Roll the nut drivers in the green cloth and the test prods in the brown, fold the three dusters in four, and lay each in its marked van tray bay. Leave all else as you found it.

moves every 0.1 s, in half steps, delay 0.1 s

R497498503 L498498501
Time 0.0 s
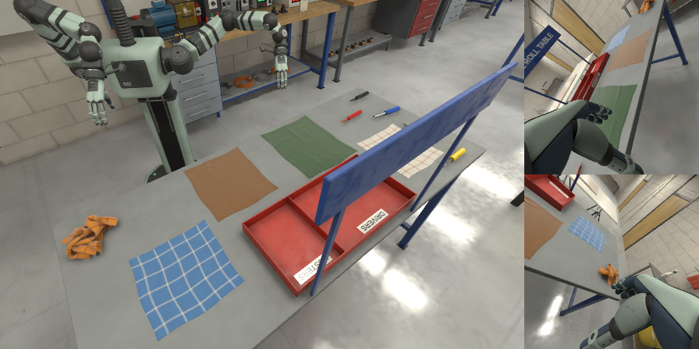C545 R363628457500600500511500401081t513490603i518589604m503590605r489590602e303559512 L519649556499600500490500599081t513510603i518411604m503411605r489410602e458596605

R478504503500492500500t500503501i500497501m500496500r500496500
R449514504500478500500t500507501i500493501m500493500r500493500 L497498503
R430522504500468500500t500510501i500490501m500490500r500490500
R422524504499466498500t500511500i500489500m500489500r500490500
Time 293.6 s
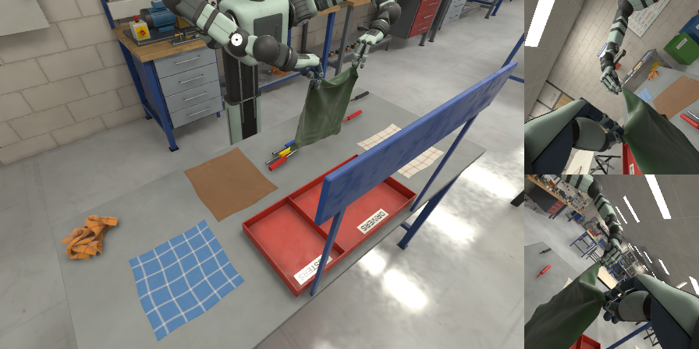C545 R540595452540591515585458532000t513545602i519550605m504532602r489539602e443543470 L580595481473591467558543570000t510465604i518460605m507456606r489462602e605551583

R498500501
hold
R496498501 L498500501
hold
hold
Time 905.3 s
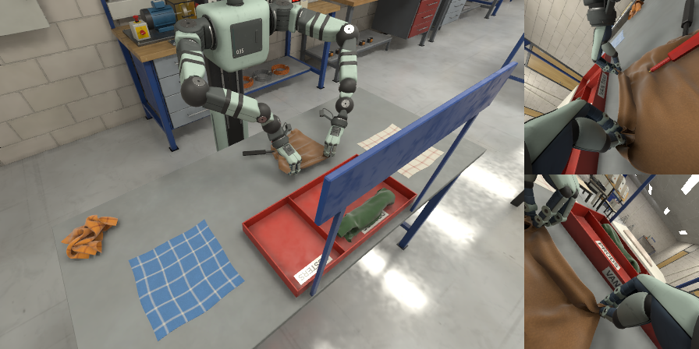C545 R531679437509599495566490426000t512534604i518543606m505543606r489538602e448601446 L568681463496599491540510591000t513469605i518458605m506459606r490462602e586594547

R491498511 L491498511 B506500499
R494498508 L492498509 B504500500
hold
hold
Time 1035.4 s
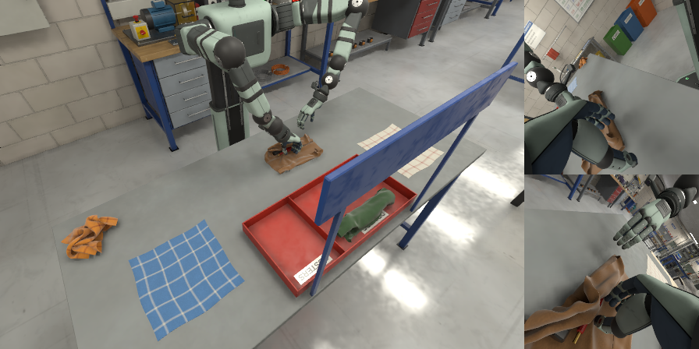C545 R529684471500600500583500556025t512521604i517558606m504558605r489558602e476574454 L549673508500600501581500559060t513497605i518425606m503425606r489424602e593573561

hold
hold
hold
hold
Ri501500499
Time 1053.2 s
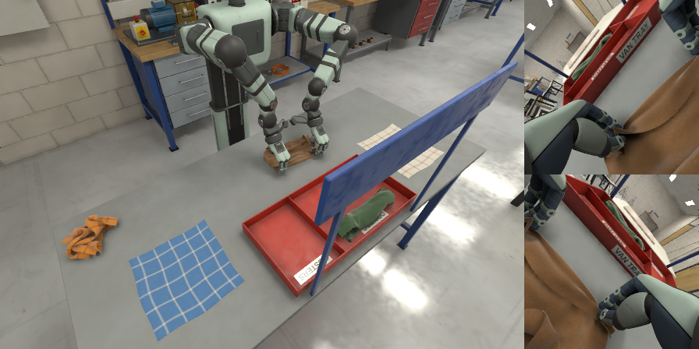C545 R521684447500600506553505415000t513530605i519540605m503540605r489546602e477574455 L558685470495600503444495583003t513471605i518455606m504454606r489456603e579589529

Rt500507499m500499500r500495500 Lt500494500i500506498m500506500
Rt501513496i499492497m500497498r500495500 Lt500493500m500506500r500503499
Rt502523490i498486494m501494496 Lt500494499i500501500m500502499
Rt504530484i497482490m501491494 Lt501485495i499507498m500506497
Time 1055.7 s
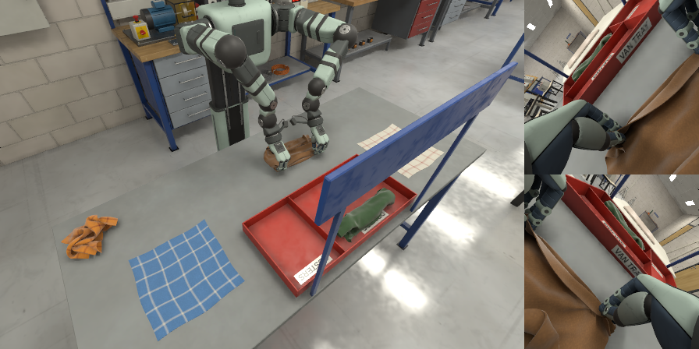C545 R521684447500600506553505415000t511537603i517536603m503542606r489538602e477574455 L558685470495600503444495583000t513467606i519459605m504458607r489462602e579589529

R497484503 L497484503
R497484503 L497482503e508498506
R497484503503500501500 L495482504e506498504
R497484505 L495484504501500502500e505494503
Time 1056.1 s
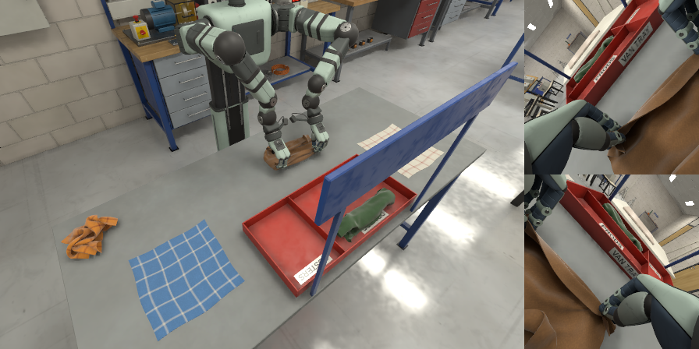C545 R520681448500600506553505415000t511537603i517536603m503542606r489538602e476571455 L557681471495600503444495583000t513467606i519459605m504458607r489462602e580588530

R497484503 L496484501e502488499
R497486503 L497486503e502490499
R499490503 L497490503
L499496503
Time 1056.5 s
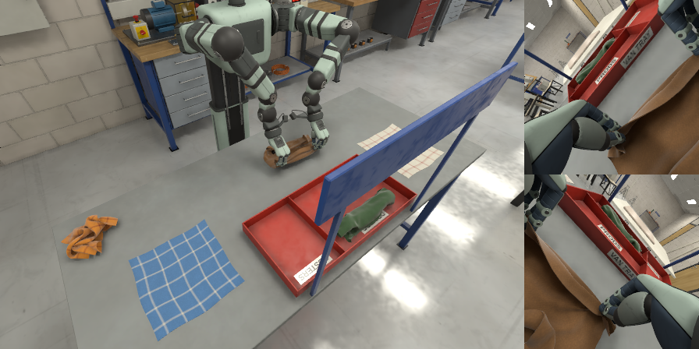C545 R520678448500600507553506415000t511537603i517536603m503542606r489538602e475568455 L556679471494600503444494583000t513467606i519459605m504458607r489462602e581586530

hold
hold
hold
R496494506 L496492506
R493488511499498498500 L493484511
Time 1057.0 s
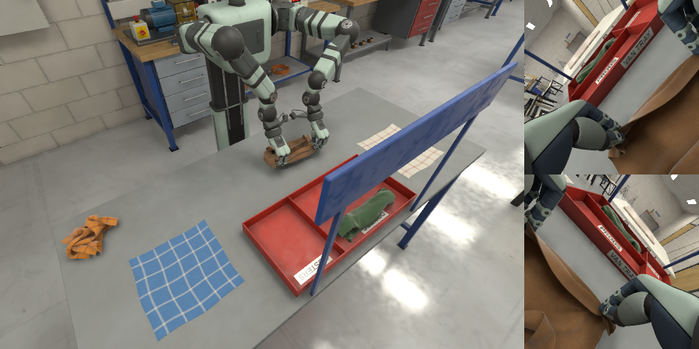C545 R520678448500600507553506415000t511537603i517536603m503542606r489538602e475568455 L557678471494600503444494583000t513467606i519459605m504458607r489462602e581586531

R492484513e487496494 L492480513498500501500
R492486513e491492497 L490482514
R491486511 L491482511
R493486511499498498500 L491482511
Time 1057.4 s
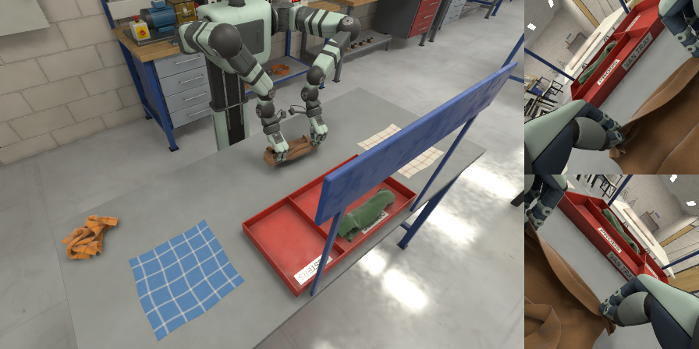C545 R519675451501600507554505416000t511537603i517536603m503542606r489538602e474566455 L555675474493600502444495583000t513467606i519459605m504458607r489462602e581584532

R494486513 L492484513
R492486513 L491484511
R490488514 L488484514498500501500
R488490516 L487488517
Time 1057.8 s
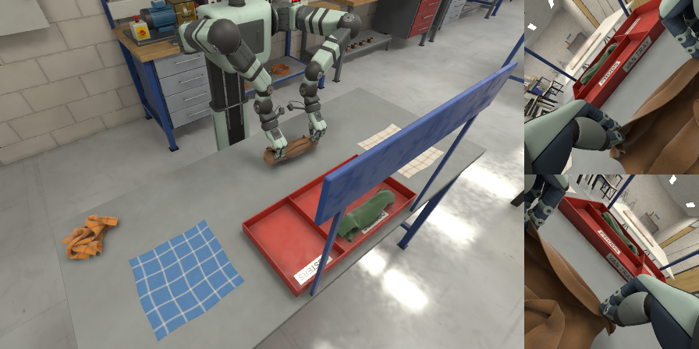C545 R517672453501600506554505416000t511537603i517536603m503542606r489538602e473563455 L553671476493600501444495583000t513467606i519459605m504458607r489462602e582581532

R487492519 L487490519
R487494519 L488490521
R487494519502500499500 L487490519
R487492519 L487492519
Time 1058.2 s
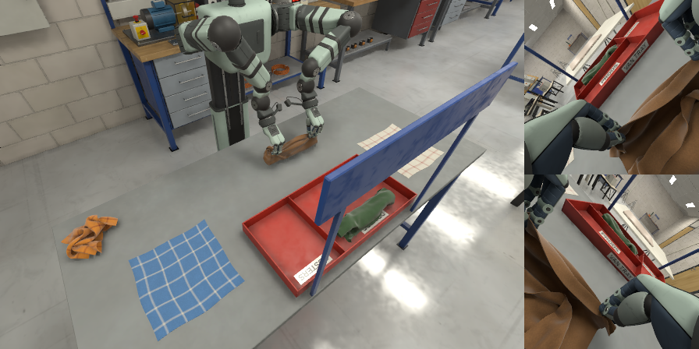C545 R515671457501600507555505416000t511537603i517536603m503542606r489538602e474562456 L551669480493600501444495583000t513467606i519459605m504458607r489462602e582580533

R487492517 L485490519
R488494516 L485490519
R489498518 L487496517
R488500516497500499500 L487500517
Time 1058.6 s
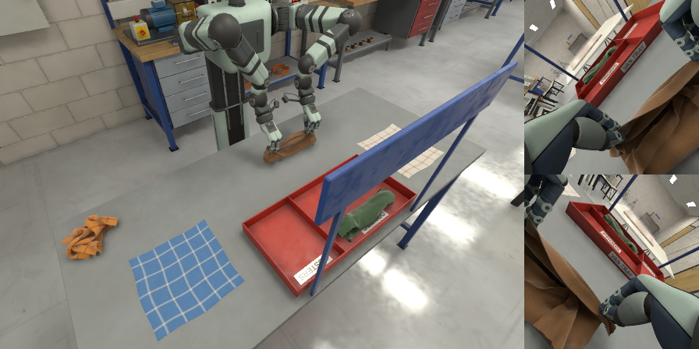C545 R512670461502600507554505416000t511537603i517536603m503542606r489538602e475561457 L548668484493600501444495583000t513467606i519459605m504458607r489462602e581578532

R488502516 L487502519
R488502516 L487502519
R488502516 L487504517e499512496
R488502516 L487504517499500498500
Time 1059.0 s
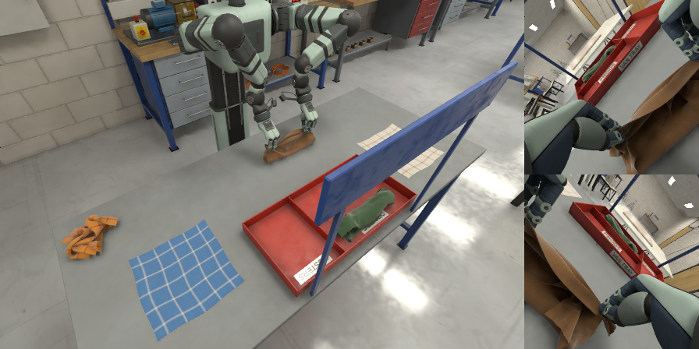C545 R510670464502600506554504416000t511537603i517536603m503542606r489538602e477561458 L546668488493600501444495583000t513467606i519459605m504458607r489462602e580579531

R490502516497498499500 L487502517
R488504516 L488502516497500499500
R488508516 L487506517
R488510516497500499500 L487510519497500499500
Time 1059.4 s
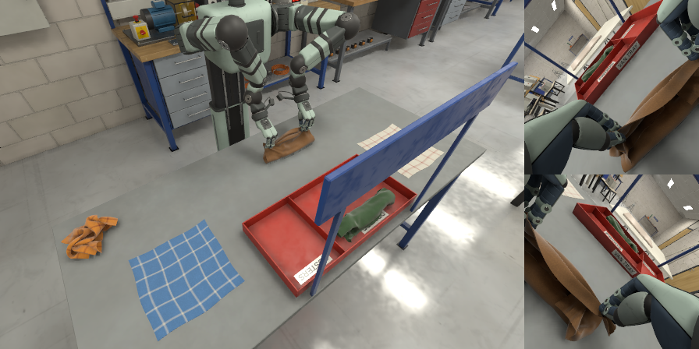C545 R508671467503600505555503417000t511537603i517536603m503542606r489538602e479562460 L544669490494600500444497583000t513467606i519459605m504458607r489462602e579580529

R488510516 L487512519
R488510516497500499500 L487512519497500499500e486504482
R488510516497502497500 L487512517497500497500e477502474
R490510514 L487510517e477502474
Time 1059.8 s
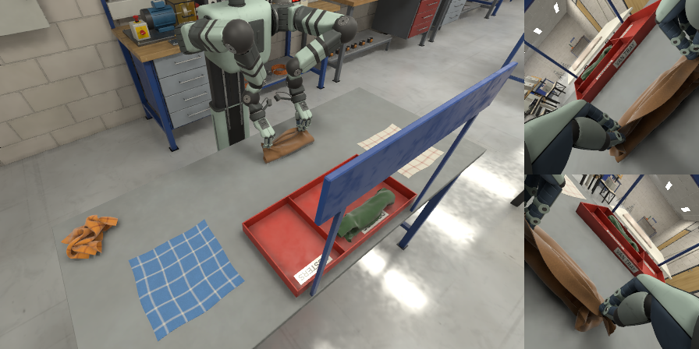C545 R506674470504600503555500416000t511537603i517536603m503542606r489538602e484567463 L541672494495600497444499583000t513467605i519459605m504458607r489462602e575582524

R492506509497500499500 L491506511e489502487
Le497498499
hold
hold
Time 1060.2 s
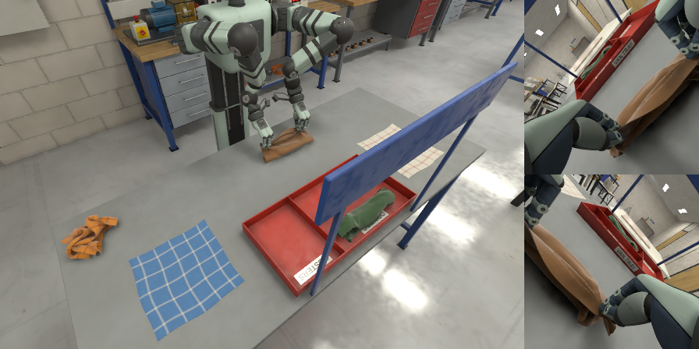C545 R505675471505600502555499416000t511537603i517536603m503542606r489538602e486569464 L541673495496600498444500583000t513467605i519459605m504458607r489462602e573582522

hold
R499498503
L494498502
hold
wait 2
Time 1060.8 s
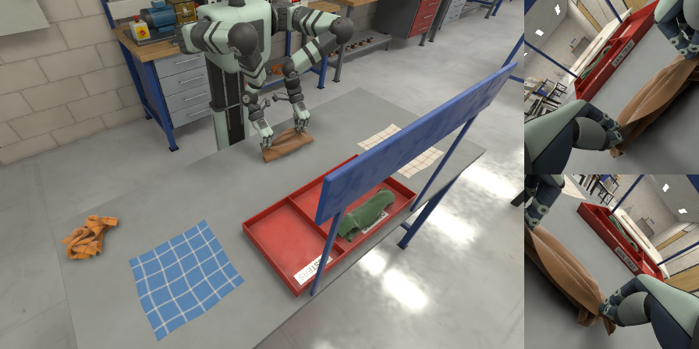C545 R505675471505600502555499416000t511537603i517536603m503542606r489538602e486568464 L540673495496600498444500583000t513467605i519459605m504458607r489462602e573582522

L497498503
R497500505 L495500504
R496502508 L494504506e494500494
R494504508 L494506508498500501500e493498492
R494506508502500499500 L494506508e493498492
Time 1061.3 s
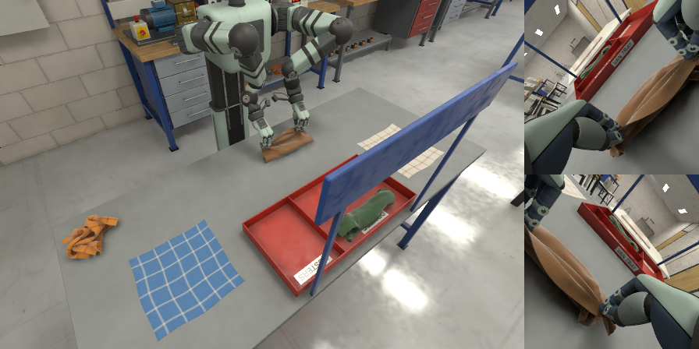C545 R505675471505600502555499416000t511537603i517536603m503542606r489538602e487569464 L540674496496600498444500583000t513467605i519459605m504458607r489462602e572582521

R494506508 L492508509e492502490
R494504508 L492508509e490500489
R495504510 L494508508e491500490
R495504510 L494506508e491500490
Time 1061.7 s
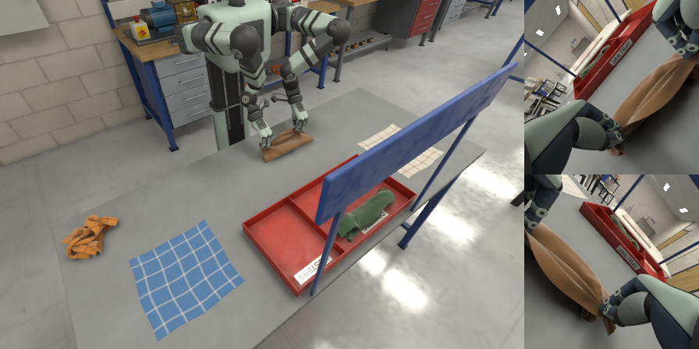C545 R504676473505600503555500416000t511537603i517536603m503542606r489538602e488571465 L539676498495600497444500583000t513467605i519459605m504458607r489462602e568582518

R494506508 L494506508e490500489
R494506508501500502500 L492508509e486500490
R494508508 L492510507e489504491
R494508508 L494510506e494506494
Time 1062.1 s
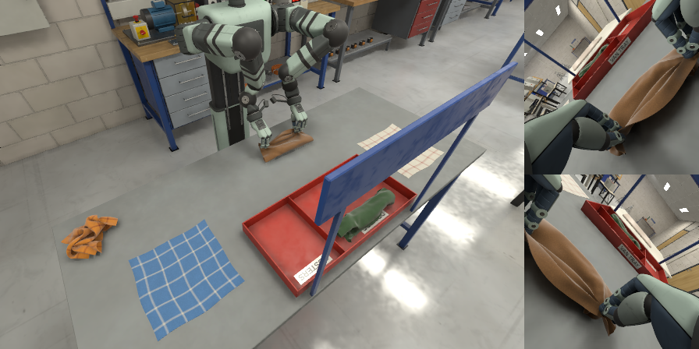C545 R503678474504600503555500416000t511537603i517536603m503542606r489538602e489572466 L538678499495600497444500583000t513467605i519459605m504458607r489462602e566582516

R496508506 L496508508e497508497
R496506506 L496508508e497508499
R496506508 L494508506e499510498
R496506508 L494508506
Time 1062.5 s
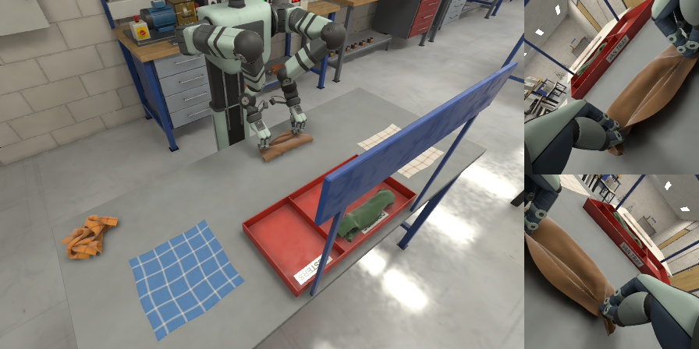C545 R503680475504600504555501416000t511537603i517536603m503542606r489538602e490575466 L538680500495600497444500583000t513467605i519459605m504458607r489462602e564584515

R494508506 L494508506
hold
hold
hold
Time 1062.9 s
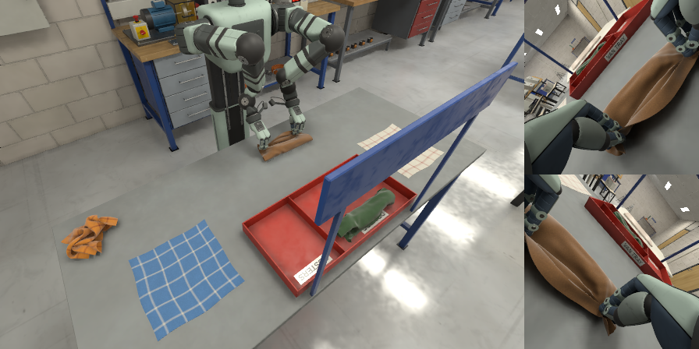C545 R502681476504600503555501416000t511537603i517536603m503542606r489538602e491577467 L537682500495600497444500583000t513467605i519459605m504458607r489462602e564586514

R496498508t504523488i498488494m501490495r500501500e496508493 L496498506t503470485i497516492m500511494r500499501
R495498510t503511494i500501500m500497497r500507501e495514491 L493498511t501482492i498506497m499503497r500493501e482496491
Rt502494500i501512502m500509500r500511501 Lt500500498i499493500m499490500r499486502
Rt501486501i501516502m499512500r500518501 Lt500510499i499487500m501488499r500487500
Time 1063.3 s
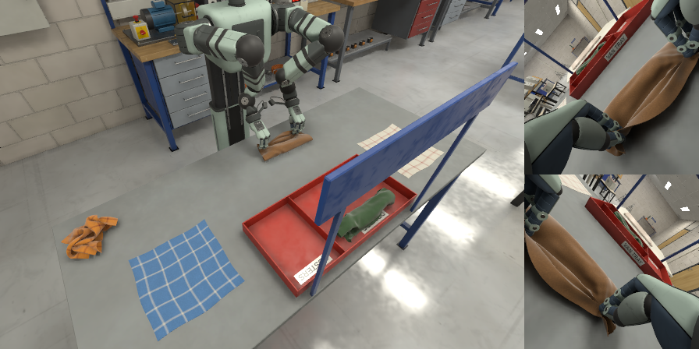C545 R502681477504600503555501416000t512537603i518537604m504543606r489540602e490578466 L536682501495600497444500583000t513467605i518458606m503458607r489460602e562586513

R497498503t502484502i500514501m500512499r500512500 Lt500513500i500487500m501488500
Rt501489501i499511500r500507499 Li500490500m500492499r501493499
Rm500503500 Lt500505500i500496500m500496499
Rt500499500 Lt500501500
